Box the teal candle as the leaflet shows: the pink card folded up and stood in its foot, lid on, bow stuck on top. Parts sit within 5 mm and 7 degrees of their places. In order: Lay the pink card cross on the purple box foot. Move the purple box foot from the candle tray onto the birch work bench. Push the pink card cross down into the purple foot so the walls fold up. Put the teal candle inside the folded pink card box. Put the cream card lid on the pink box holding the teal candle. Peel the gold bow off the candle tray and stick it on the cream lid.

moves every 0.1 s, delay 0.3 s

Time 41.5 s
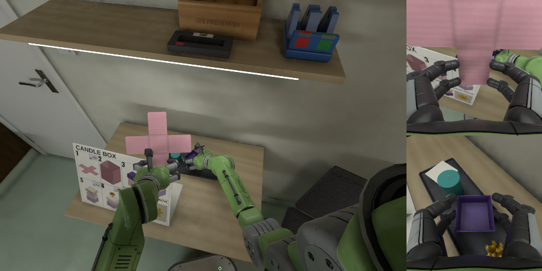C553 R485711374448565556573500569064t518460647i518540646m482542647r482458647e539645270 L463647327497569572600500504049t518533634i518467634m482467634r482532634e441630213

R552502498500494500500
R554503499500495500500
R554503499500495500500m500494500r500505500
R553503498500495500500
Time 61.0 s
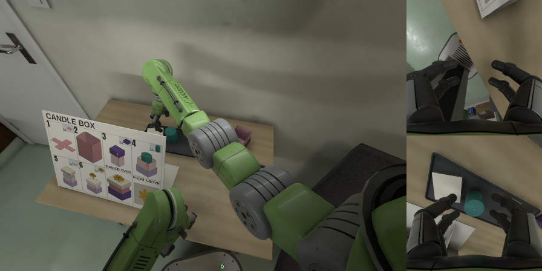C553 R464658381500600500596500526062t518461647i518538646m482539647r482462646e505597315 L478669280500600500564500577058t518537637i518463637m482464637r482536637e438624217

hold
hold
Rt500503500i500497500m500498500r500503500
Rt500505500i500495500m500495500r500505500
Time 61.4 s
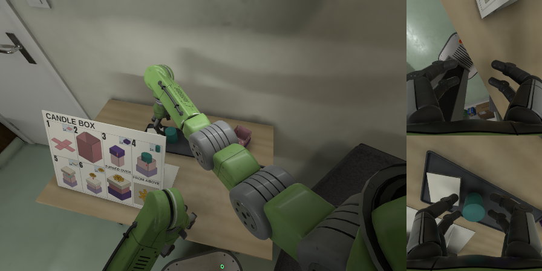C553 R464662381500600500596500526056t518464646i518536646m482535646r482464646e506599315 L478669280500600500564500577058t518537637i518463637m482464637r482536637e438624217

Rt500505500
Rt500505500i500495500m500495500r500505500
hold
Rt500509498i500487497m500488497r500513497
Rt500514496i500479494m500479494r500522494
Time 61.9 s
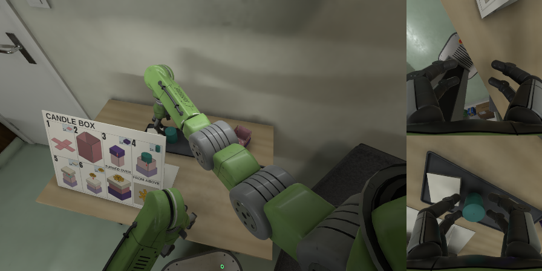C553 R464662381500600500596500526048t518468647i518532646m482532646r482467647e506599315 L478669280500600500564500577058t518537637i518463637m482464637r482536637e438624217

Rt500511496i500483495m500481495r500520494
Rt500494502i500508503m500500501r500501501
Rm500500501
Rt500491503i500514504
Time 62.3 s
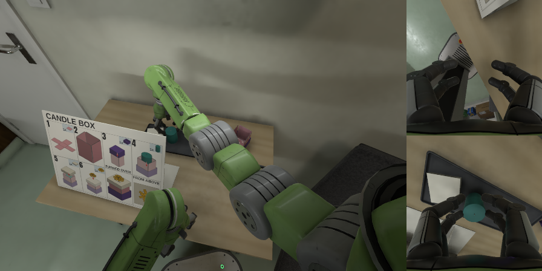C553 R464662381500600500596500526021t518480644i518517643m482529646r482471646e506599315 L478669280500600500564500577058t518537637i518463637m482464637r482536637e438624217

R501498499r500503500
R501491499m500498500
R502483499m500497500r500504499
R512475499
